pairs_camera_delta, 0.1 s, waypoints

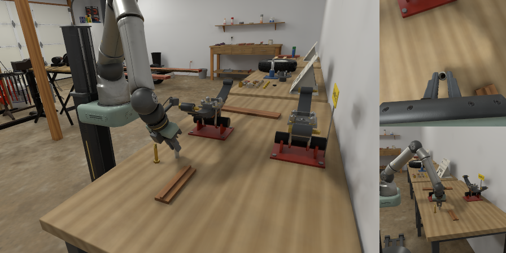R -52 72 827, 36 65 67, 75 22 -62, 16. Base. Camera 1216, -3 -93 -37

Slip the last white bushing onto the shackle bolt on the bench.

position x=+0 y=-1 z=-1 rotation rx=+0.0 ry=+0.3 rz=+0.2 grip=-16 | base forward=+0 left=+1 turn_left=+0.0
